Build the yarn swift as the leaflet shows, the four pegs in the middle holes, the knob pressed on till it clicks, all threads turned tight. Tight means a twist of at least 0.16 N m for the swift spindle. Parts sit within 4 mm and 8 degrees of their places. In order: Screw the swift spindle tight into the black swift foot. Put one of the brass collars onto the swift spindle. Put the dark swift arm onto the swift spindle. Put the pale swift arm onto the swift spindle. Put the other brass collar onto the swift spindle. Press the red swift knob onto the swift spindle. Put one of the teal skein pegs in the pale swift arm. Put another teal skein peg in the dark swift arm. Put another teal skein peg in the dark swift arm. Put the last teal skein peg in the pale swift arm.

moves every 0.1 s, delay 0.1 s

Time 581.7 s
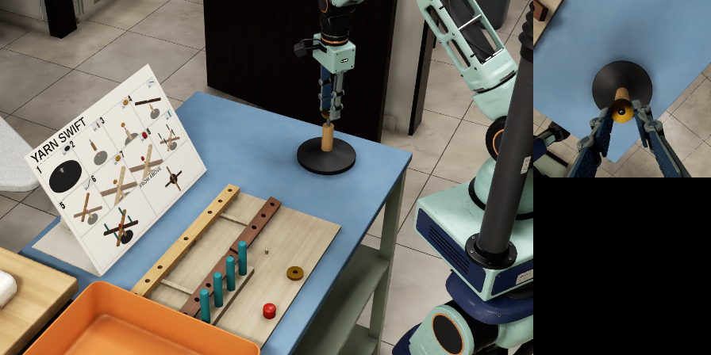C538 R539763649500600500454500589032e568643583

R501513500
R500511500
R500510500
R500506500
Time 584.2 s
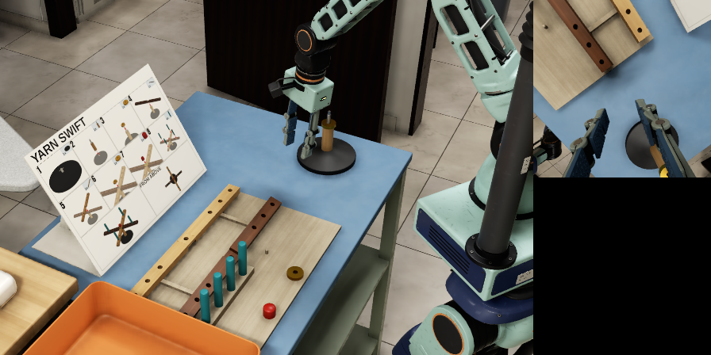C538 R516763606488599507430487570045e570632560

R473514449504489505500
R473514449504489505500
R473514449504489504500
R472515449505488503500
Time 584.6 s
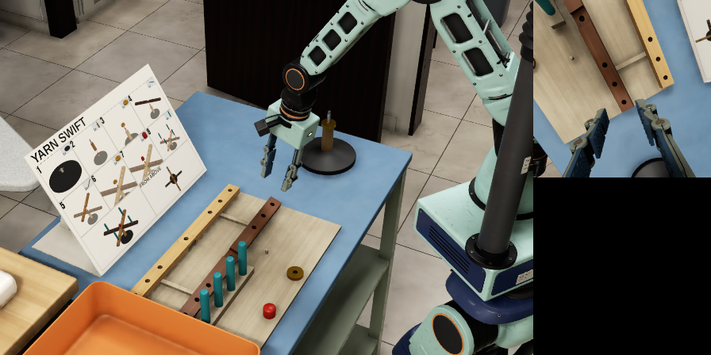C538 R505769586481598510422479559045e567632552

R472515449505489503500
R473516451504491503500
R476518457502494503500
R483520468501497502500
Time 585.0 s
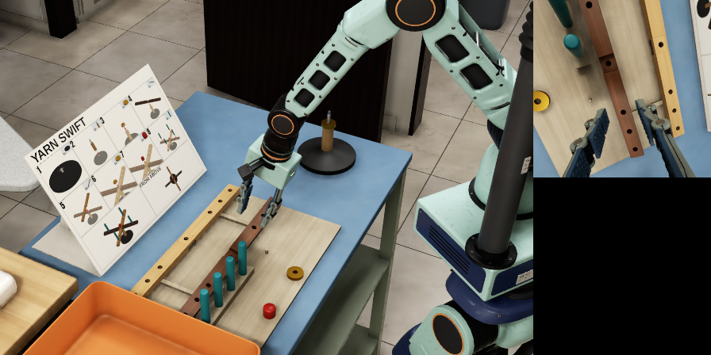C538 R493776564475596513415472544045e560637538

R490519482
R496514493
R499506498
hold
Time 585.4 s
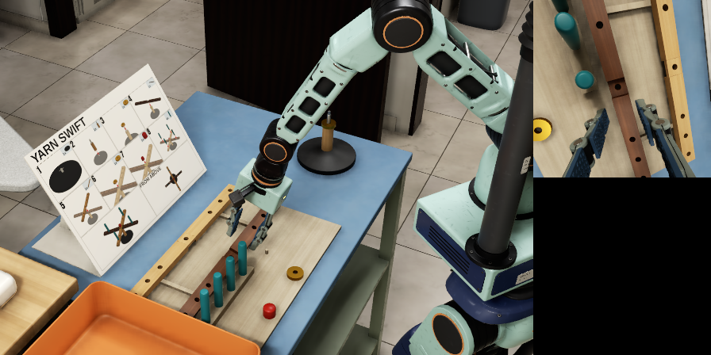C538 R489783557474596513415471543045e554643532

hold
hold
R497508503
R494516504
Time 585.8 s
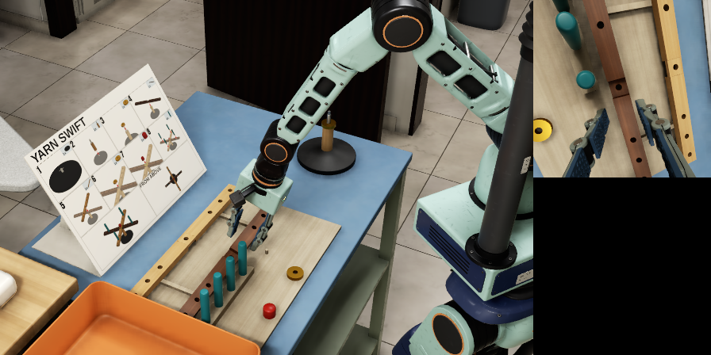C538 R489783557474596513415471543045e554643532

R493518504
R495514502
R498507501
hold
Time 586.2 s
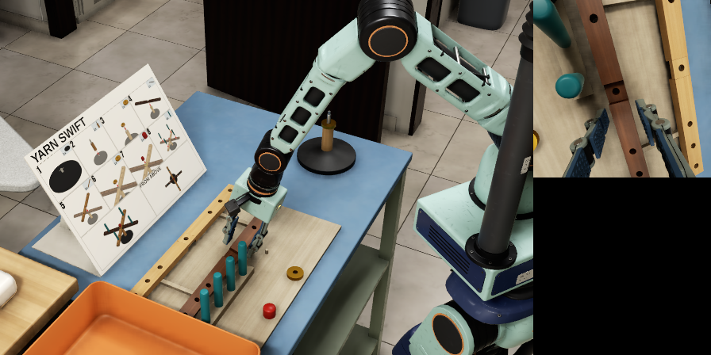C538 R487790558474596513415471543045e549648534

R500500500
hold
R500500500500500500460
R500500500500500500460
R500500500500500500460
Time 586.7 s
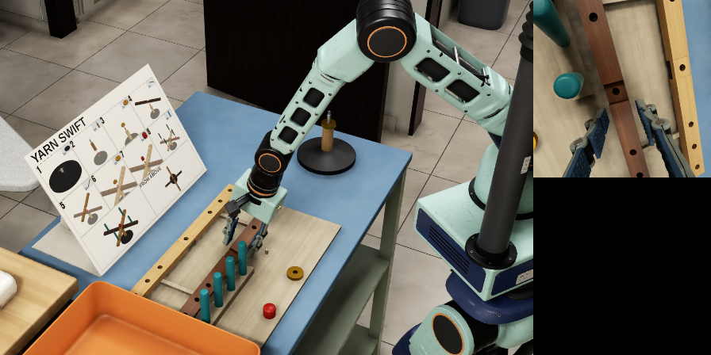C538 R487790558474596513415471543042e549649534

R500500500500500500462
hold
hold
hold
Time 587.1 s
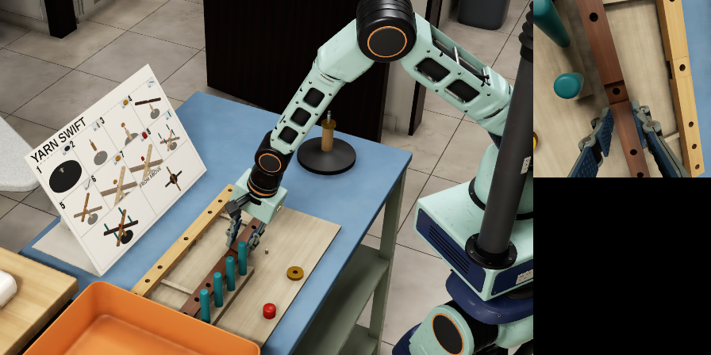C538 R487790558474596513415471543029e549649534

hold
R500498500
R500490500
R500478500
R502464503
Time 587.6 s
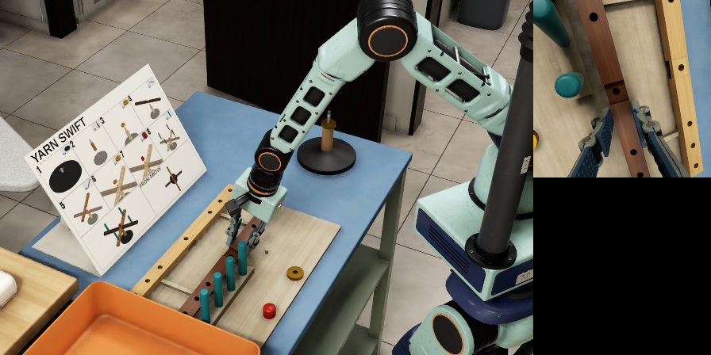C538 R487789558474596513415471543029e550648534

R504454508
R508451518
R513454528500498499500
R518463537501492498500
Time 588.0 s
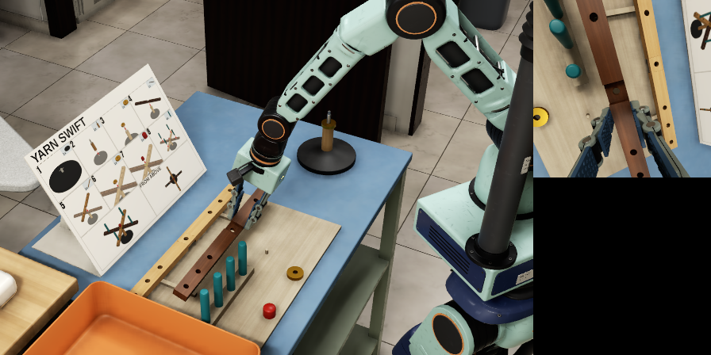C538 R489768564474596513414471542029e564634536

R521471544502484498500
R523481547503478497500
R523487548503474496500
R523492548503472496500
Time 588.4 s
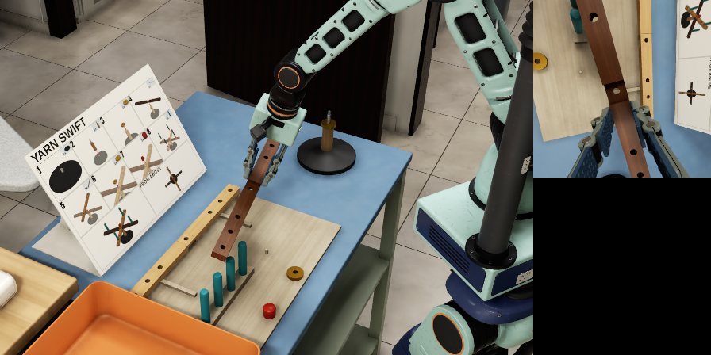C538 R498757581474596511406472522029e573628548

R523495548503472496500
R524495548503471495500
R524495548503472494500
R523496548503473494500
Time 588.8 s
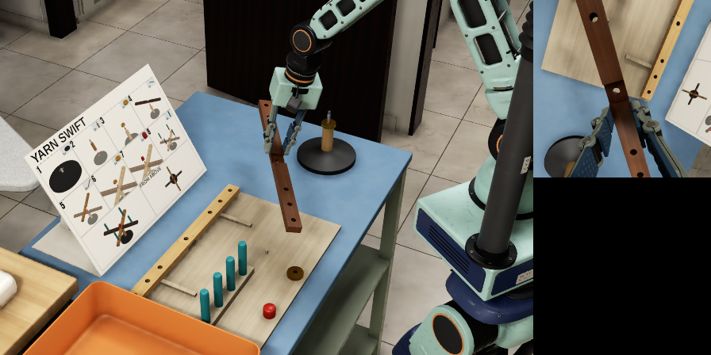C538 R508754602478597504405479478029e579628564

R523497549503472493500
R524496550502472492500
R524496549502472492500
R525496550502473492500
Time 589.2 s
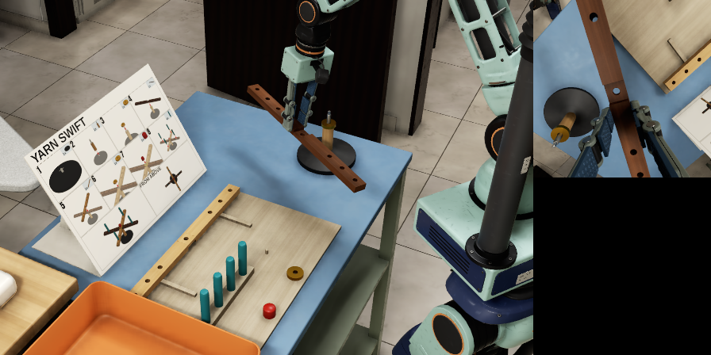C538 R520752627489599500424492435029e581633579

R524497549501475493500
R523501547501482494500
R520507542501490497500
R512513526501496499500
